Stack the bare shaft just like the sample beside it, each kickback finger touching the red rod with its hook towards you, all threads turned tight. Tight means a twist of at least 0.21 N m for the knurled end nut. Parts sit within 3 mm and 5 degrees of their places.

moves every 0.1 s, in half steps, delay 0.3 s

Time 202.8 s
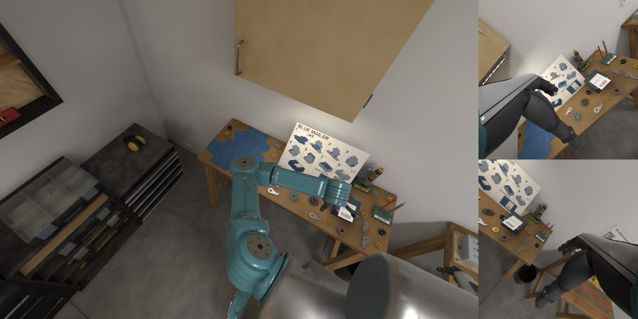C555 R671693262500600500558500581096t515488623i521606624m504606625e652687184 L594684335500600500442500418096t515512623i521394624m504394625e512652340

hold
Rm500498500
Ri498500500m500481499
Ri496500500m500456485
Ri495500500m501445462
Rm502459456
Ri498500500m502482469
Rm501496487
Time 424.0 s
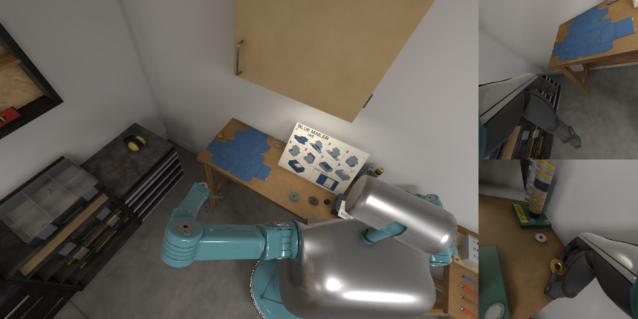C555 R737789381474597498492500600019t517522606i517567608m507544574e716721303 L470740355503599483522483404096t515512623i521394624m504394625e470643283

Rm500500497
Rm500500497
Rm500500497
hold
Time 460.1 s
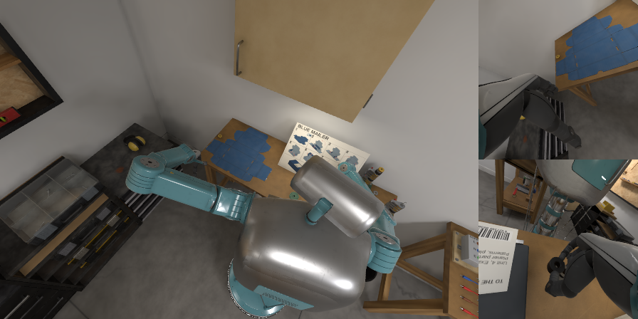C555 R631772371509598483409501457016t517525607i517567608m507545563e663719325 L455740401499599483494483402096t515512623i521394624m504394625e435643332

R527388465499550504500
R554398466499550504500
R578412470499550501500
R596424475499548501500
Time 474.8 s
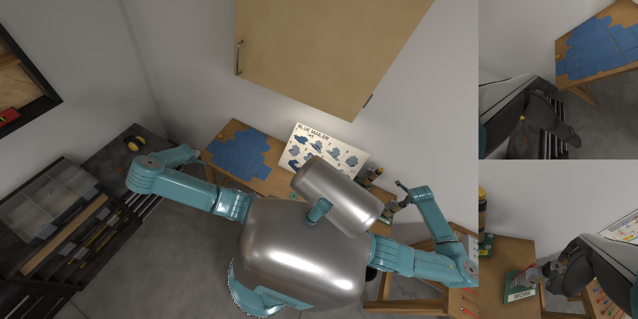C555 R718741355500600500595500531012t518527607i518565608m507544563e690692273 L455740401499599483494483402096t515512623i521394624m504394625e435643332

R500504500
R500506500
hold
hold
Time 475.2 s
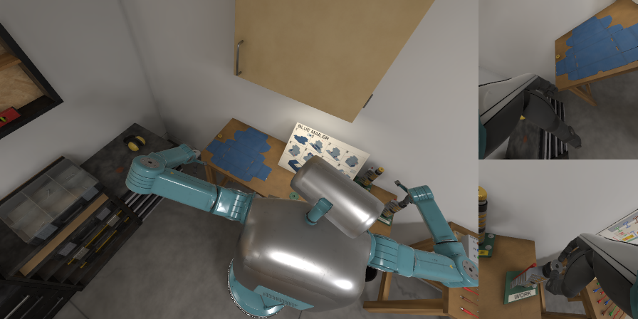C555 R718741355500600501595500531012t518527607i518565608m507544563e690693273 L455740401499599483494483402096t515512623i521394624m504394625e435643332

R500504500
R499502499
Rt498504497m500501500
R499500501
R500498503
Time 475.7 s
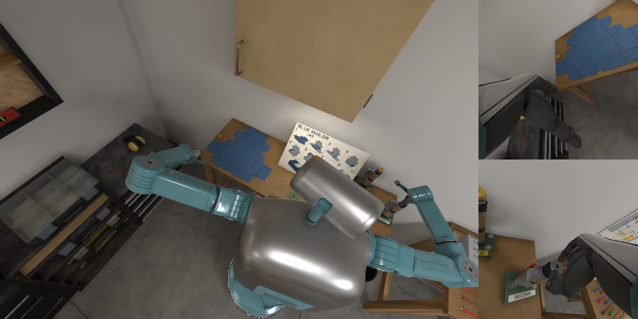C555 R718741355500600501595500531012t518527607i518565607m507544563e690693273 L454740401499599483494483402096t515512623i521394624m504394625e435643332

R503500503
R503502500
R501504499
hold
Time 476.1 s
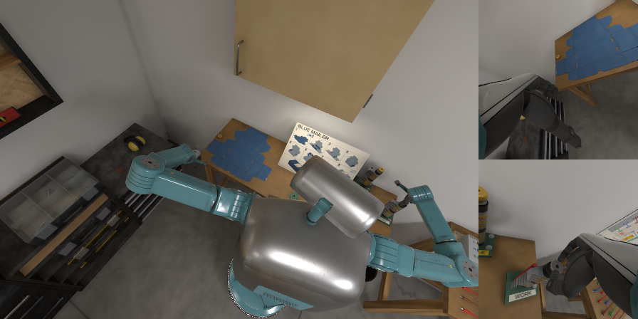C555 R718741355500600500595500531013t516528607i517565608m507545563e690693274 L455740401499599483494483402096t515512623i521394624m504394625e435643332

R501506499
R499506499
R500502497
R504502496
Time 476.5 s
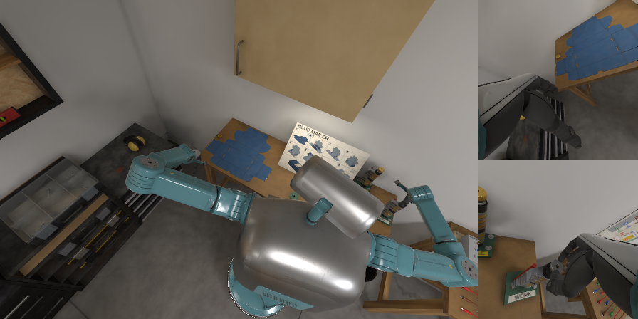C555 R718741355500600501595500531013t516528606i517565608m507545563e690693274 L454740401499599483494483402096t515512623i521394624m504394625e435643332

R503502497
R499496499
hold
R500500500
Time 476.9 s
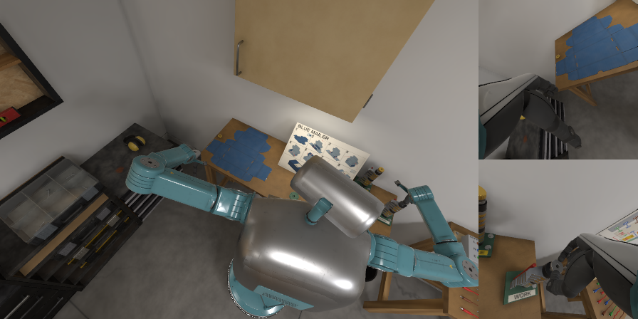C555 R718741355500600500595500531013t516528606i517565608m507545563e690693273 L455740401499599483494483402096t515512623i521394624m504394625e435643332

R500504500
R500504500
R500504500
R500506500
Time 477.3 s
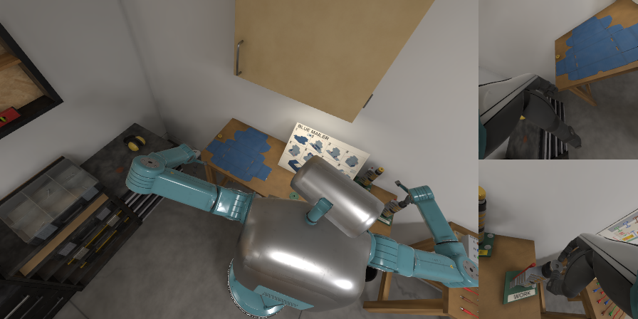C555 R718741355500600500595500531013t516528606i517565608m507545563e690693273 L455740401499599483494483402096t515512623i521394624m504394625e435643332

hold
R500504500
R500504500
R500506500
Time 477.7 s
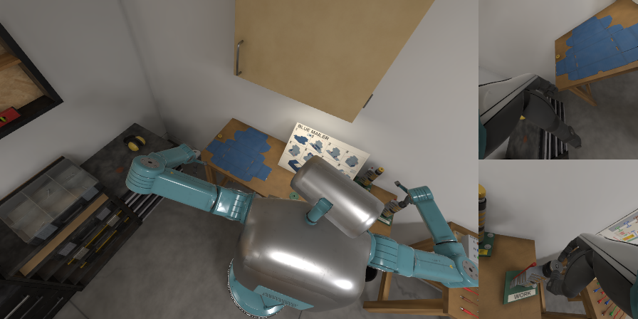C555 R718742355500600500595500531013t516528606i517565608m507545563e690693273 L455740401499599483494483402096t515512623i521394624m504394625e435643332

R500506500
R500506500
R500504500
R500504500
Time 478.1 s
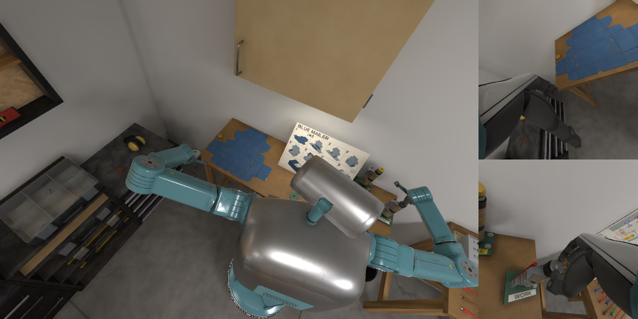C555 R718743355500600500595500531013t516528606i517565608m507545563e690693273 L455740401499599483494483402096t515512623i521394624m504394625e435643332

R500504500
R499506499
R500506500
R500506500
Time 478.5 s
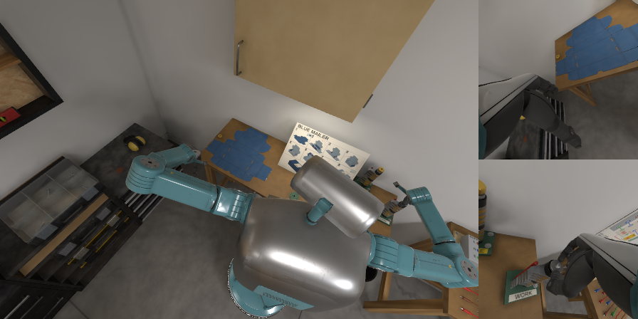C555 R718744355500600501595500531013t516528606i517565608m507545563e690694273 L455740401499599483494483402096t515512623i521394624m504394625e435643332

hold
R500508500t501503498
hold
R500506500
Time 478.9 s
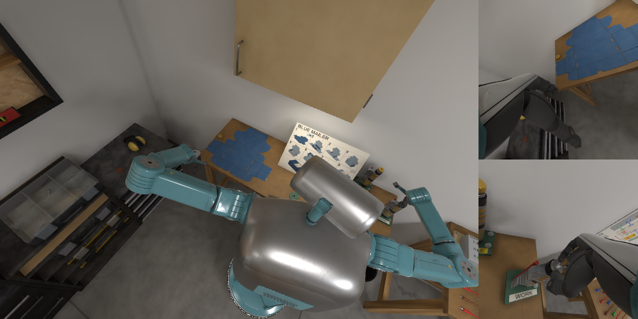C555 R718745355500600501595500531013t516528606i517565608m507545563e690694273 L454740401499599483494483402096t515512623i521394624m504394625e435643332

hold
hold
R500500500
hold
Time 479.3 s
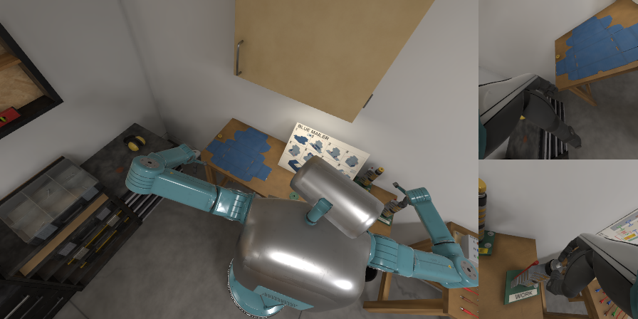C555 R718745355500600501595500531013t517528606i517565608m507545563e690694273 L454740401499599483494483402096t515512623i521394624m504394625e435643332

hold
hold
hold
Rt499503499i501493497
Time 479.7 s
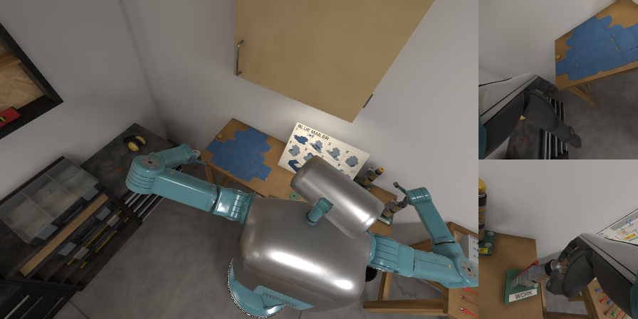C555 R718745355500600501595500531013t517528606i517565608m507545563e690694273 L455740401499599483494483402096t515512623i521394624m504394625e435643332

Rt500501500i501497499
Rt500499500i500501500
hold
Rt500497500i500502500
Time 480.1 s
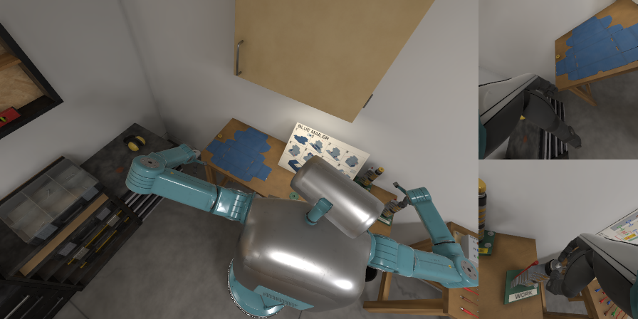C555 R718744355500600501595500531013t517528606i517565608m507545563e690694273 L455740401499599483494483402096t515512623i521394624m504394625e435643332

Rt500497500i500503500
Rt499494501i499506500m500500501
Rt499493501i498508500m500499505
Rt500495500i499506500m500498507
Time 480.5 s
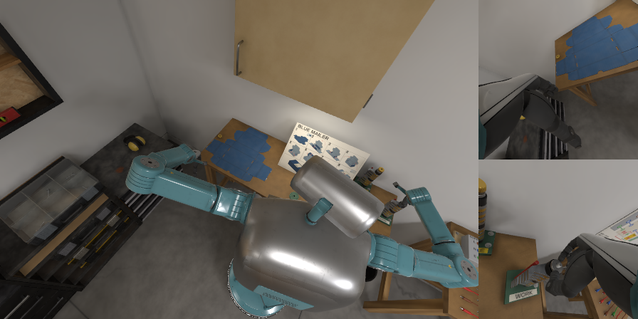C555 R718745355500600500595500531015t517526606i518567608m507545563e690694273 L455740401499599483494483402096t515512623i521394624m504394625e435643332

Rm500499507
Rm500500506
hold
R501496501m500500503
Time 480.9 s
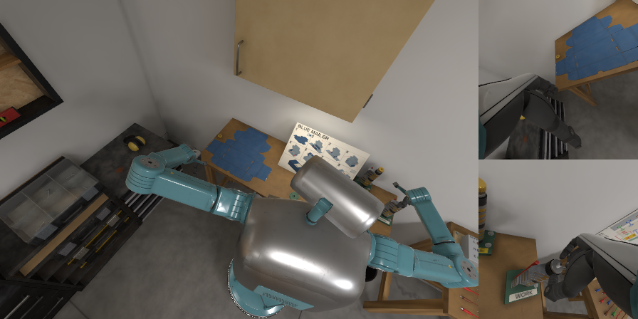C555 R718745355500600500595500531025t516519607i516575608m507543569e690694273 L455740401499599483494483402096t515512623i521394624m504394625e435643332

R500478500
R499460499
R484460496
R464474494
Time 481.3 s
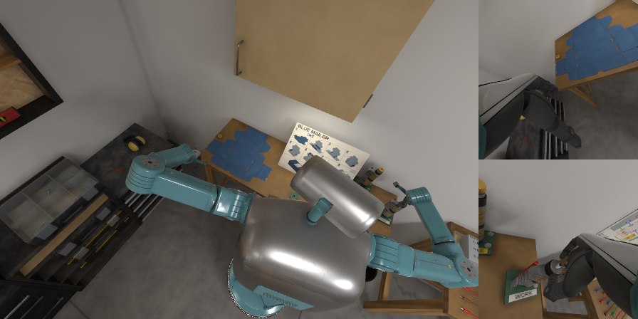C555 R718744355500600500595500531026t517519606i516575608m507543574e690694273 L455740401499599483494483402096t515512623i521394624m504394625e435643332

R435494490
R408510490
R394524487
R392534489
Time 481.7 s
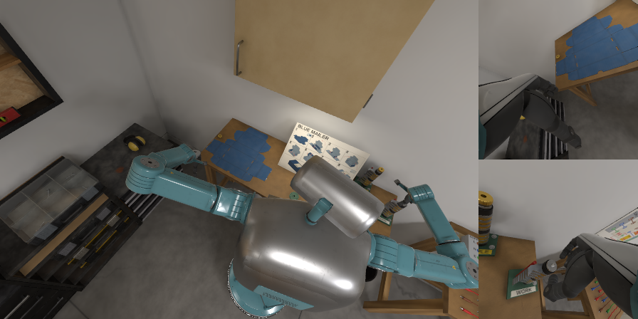C555 R713737354500600501595500531026t517519606i516575608m507543574e691690272 L455740401499599483494483402096t515512623i521394624m504394625e435643332

R413536490
R440532490
R469520492
hold
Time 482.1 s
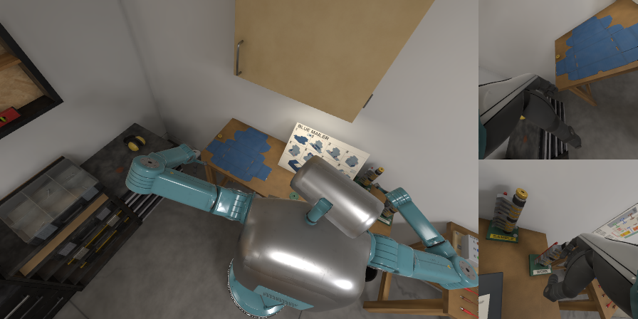C555 R691742351500600501595499531026t517519606i516575608m507543574e690695273 L455740401499599483494483402096t515512623i521394624m504394625e435643332

hold
hold
hold
hold
hold
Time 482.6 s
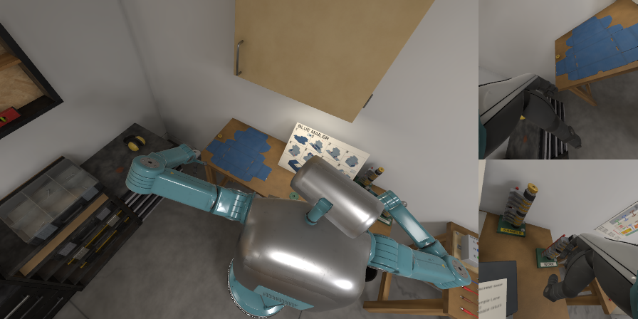C555 R685746350500600501595500531026t517519606i516575608m507543574e688700274 L455740401499599483494483402096t515512623i521394624m504394625e435643332

hold
B501502501
B503507502
B506514505
R499500501 B509523509
B513531512
B516538514
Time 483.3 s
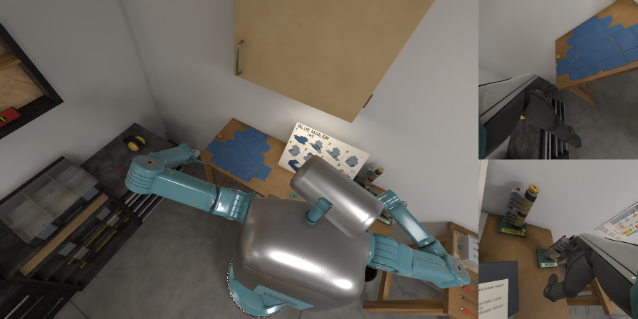C555 R684746351500600501595500531026t517519606i516575608m507543574e687700275 L454739401499599483495483402096t515512623i521394624m504394625e434643332

B518544516
B520549518
B522554520
B523558521
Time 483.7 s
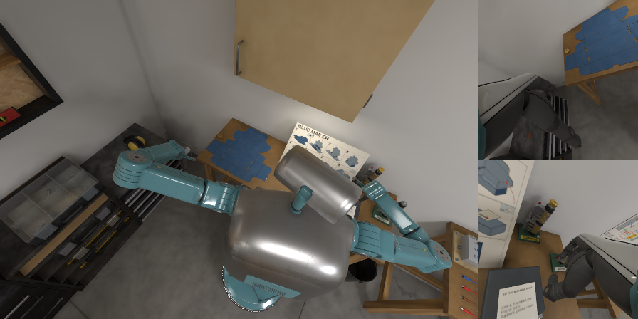C555 R672746365500600501594500534026t517519606i516575608m507543574e677700288 L439739407499599483498483401096t515512623i521394624m504394625e422643337

B524560522
B525562523
B525562523
B525562523
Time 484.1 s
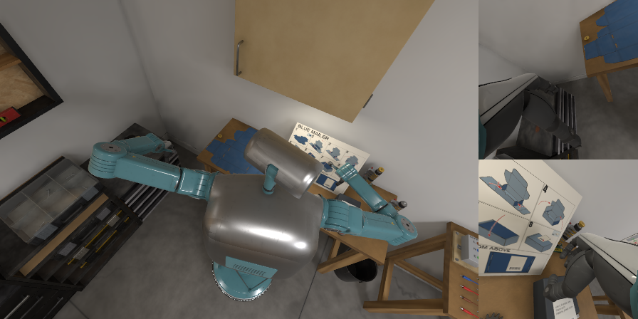C555 R647746388500600500592500540026t517519606i516575608m507543574e657700312 L412740416500599483504483402096t515512623i521394624m504394625e400643345

B525560522
B523557521
B522554520
B520549518
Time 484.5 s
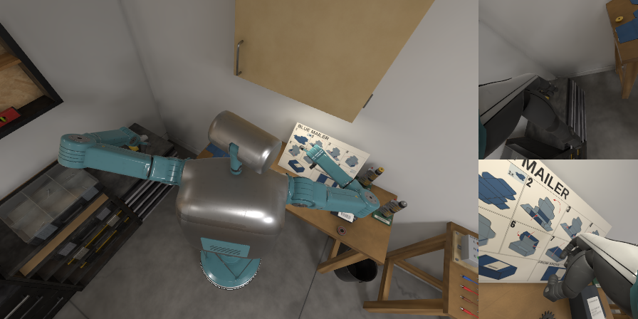C555 R616746414500600500589500547026t517519606i516575608m507543574e632700339 L380740425502599483511483402096t515512623i521394624m504394625e373643353

B518543516
B515537514
B512531512
R502500499 B509523509
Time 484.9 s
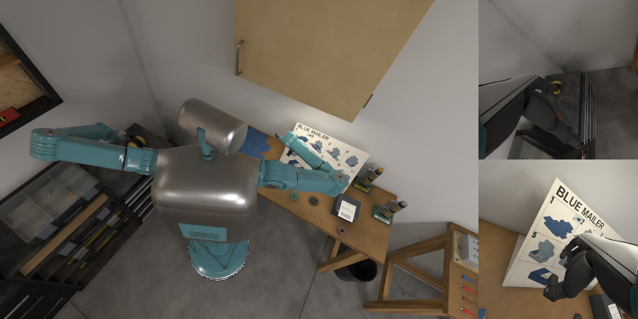C555 R588746434500600500585500552026t517519606i516575608m507543574e608700361 L351740430503599483517483403096t515512623i521394624m504394625e349643358

B507515505
B503507502
hold
hold
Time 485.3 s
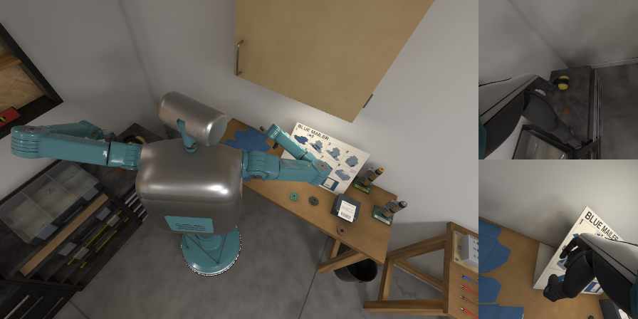C555 R571746445500600500583500555026t517519606i516575608m507543574e594700372 L334740432504599483521483404096t515512623i521394624m504394625e335643360

hold
hold
hold
hold
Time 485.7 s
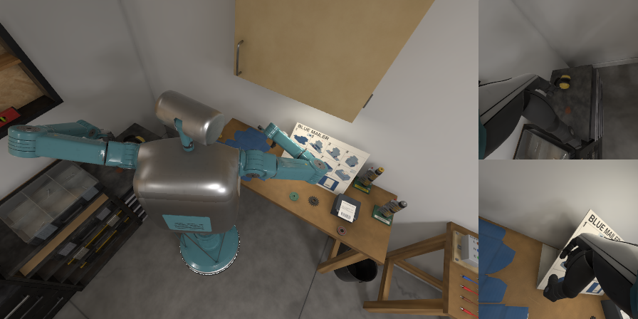C555 R569746446500600500583500555026t517519606i516575608m507543574e592700374 L333739433503599483521483404096t515512623i521394624m504394625e333643361

R476508510500494500500
R447518525500488500500
R422526537500482500500
R406532545500478500500
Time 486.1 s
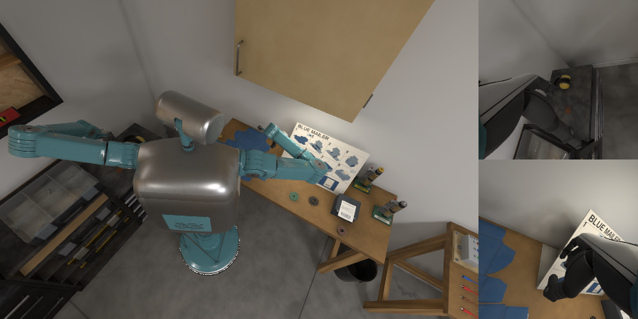C555 R569746447500600500583500555026t517519606i516575608m507543574e592700374 L333740433503599483521483404096t515512623i521394624m504394625e333643361

R398534547500476500500
R396532548500476500500
R394532549500476500500e436542561
R393534547501476502500
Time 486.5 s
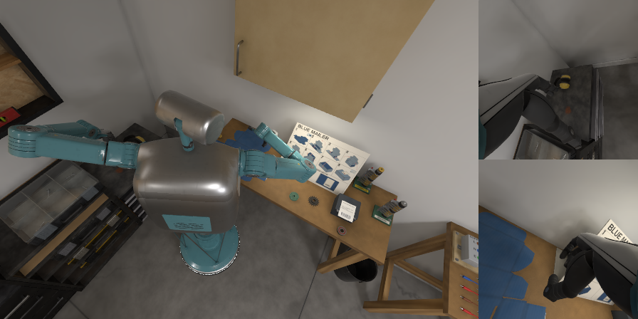C555 R554751454500600500576500565026t517519606i516575608m507543574e584714383 L333740433503599483521483404096t515512623i521394624m504394625e333643361

R395534546501476502500
R395534546501476502500
R396534548503476501500
R396534548502476499500e430512546
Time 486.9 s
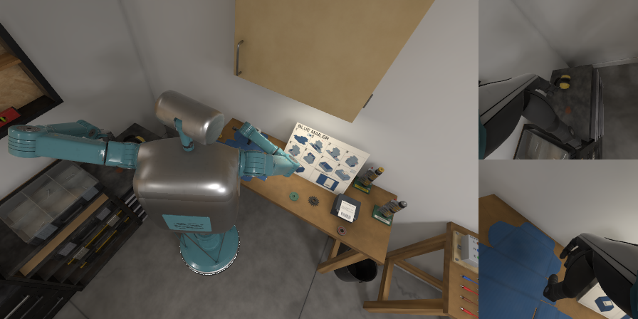C555 R531758464500600500563500578026t517519606i516575608m507543574e569724397 L333740433503599483521483404096t515512623i521394624m504394625e333643361

R396536548500476500500e427506546
R398536547501476502500e426504540
R401536545501478502500e424502533
R409536543501480502500e427498530
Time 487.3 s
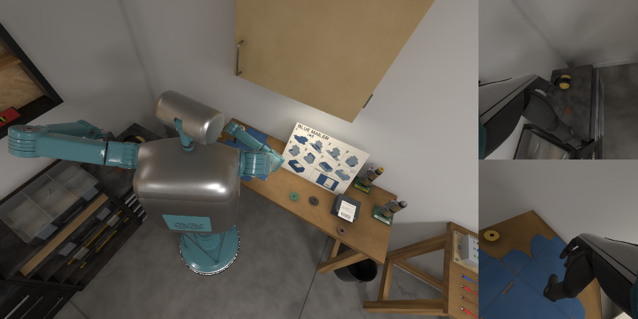C555 R508766474500600500548500588026t517519606i516575608m507543574e553729407 L333740433503599483521483404096t515512623i521394624m504394625e333643361

R427530534501484502500e442496523
R449520523501488502500
R472512512
R487506505501498502500
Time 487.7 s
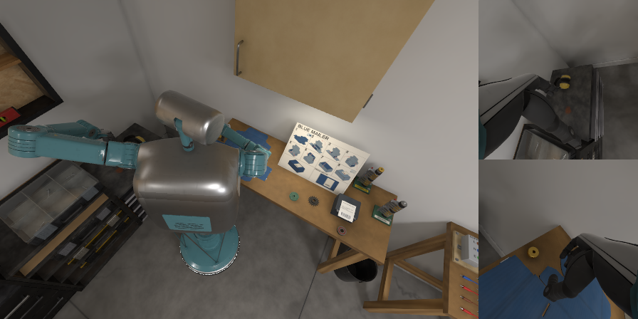C555 R487773484501600499533500595026t517519606i516575608m507543574e536729415 L333740433503599483521483404096t515512623i521394624m504394625e333643361

R495504503
hold
hold
hold
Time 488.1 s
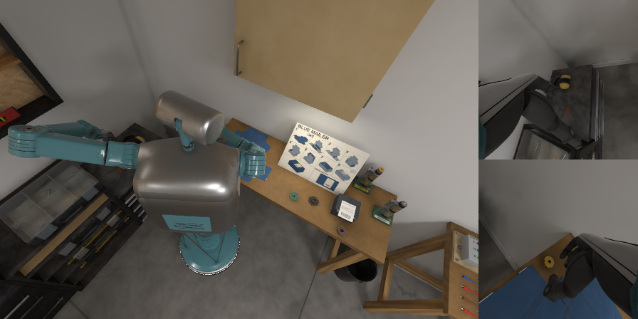C555 R479776488500600500527500596026t517519606i516575608m507543574e530728418 L333740433503599483521483404096t515512623i521394624m504394625e333643361

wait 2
R504516514
R504532526
R503538528
R503536521
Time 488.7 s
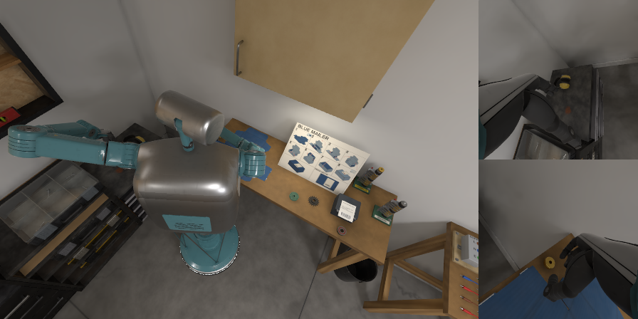C555 R479777488500600500527500596026t517519606i516575608m507543574e530728418 L333740433503599483521483404096t515512623i521394624m504394625e333643361

R500532512
R500526504
R500516500
hold
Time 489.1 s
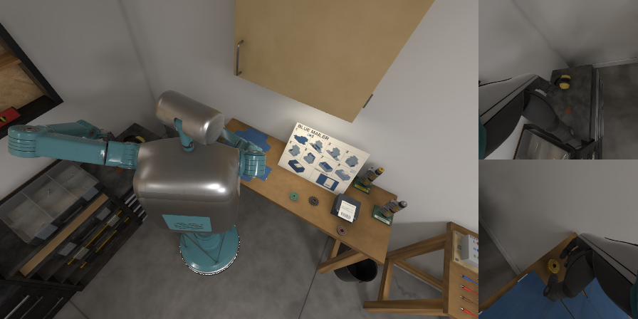C555 R479784493500600500527500596026t517519606i516575608m507543574e526728419 L333740433503599483521483404096t515512623i521394624m504394625e333643361

R500500500500498500500
hold
hold
R501500502t500502500i500497500
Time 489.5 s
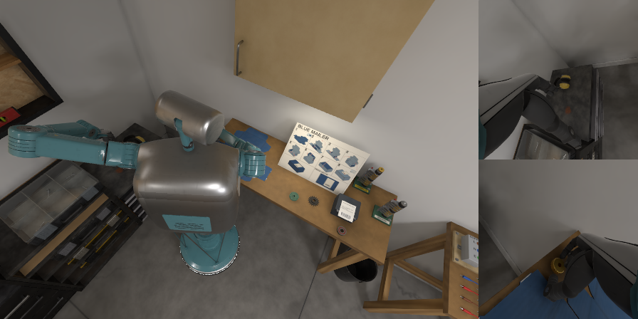C555 R479788494500600500527500596026t517519606i516575608m507543574e524728418 L333740433503599483521483404096t515512623i521394624m504394625e333643361

R502500503t500505500i500495500
Ri501495500
R498500501i501495500
Ri501495500
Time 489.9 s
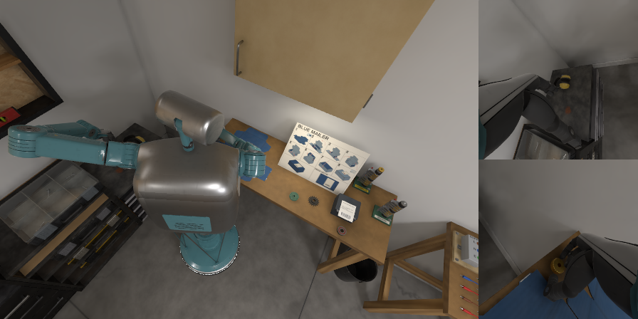C555 R480788494500600500526500596024t517520606i516574608m507543574e524728418 L333740433503599483521483404096t515512623i521394624m504394625e333643361

Rt500501500i500495500
Rt500503500i500495500
Rt501504500i500499500
Rt500502499i500497499m500500499
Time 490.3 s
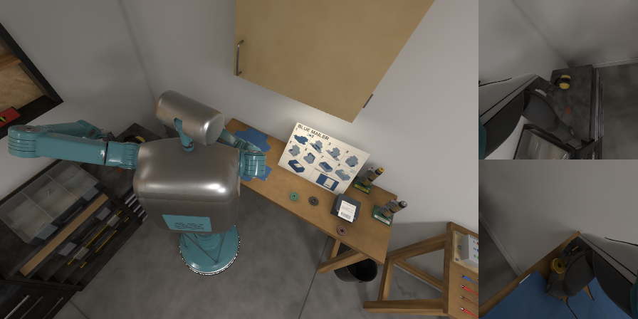C555 R479788494500600500526500596017t517524607i518567608m507543574e524728418 L333740433503599483521483404096t515512623i521394624m504394625e333643361

Rt500504498i501494497m500500497
Rt501507497i502491496
Rm500500497
Rt501508497i502490496m500500497
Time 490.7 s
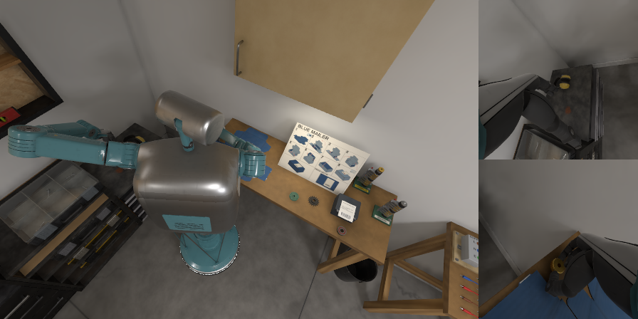C555 R479788494500600500526500596015t517525607i517566608m507543574e524728418 L333740433503599483521483404096t515512623i521394624m504394625e333643361

Rm500500497
R500496500m500500497
R501478497m500500497
R502454492499500498500
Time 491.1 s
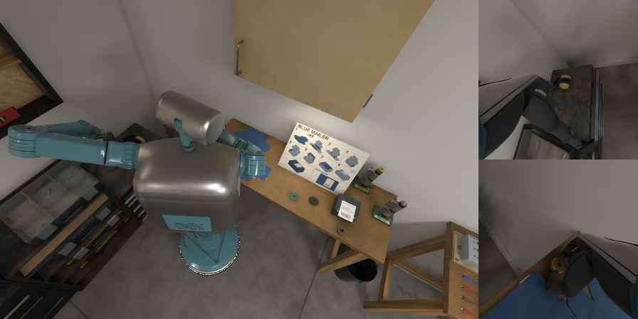C555 R479788494500600500526500596013t518527606i518565608m507543570e524728418 L333740433503599483521483404096t515512623i521394624m504394625e333643361

R501430478497500499500m500500497e526488508
R499416468497502499500e530488508
R499414456
R497424448500500500500m500501498
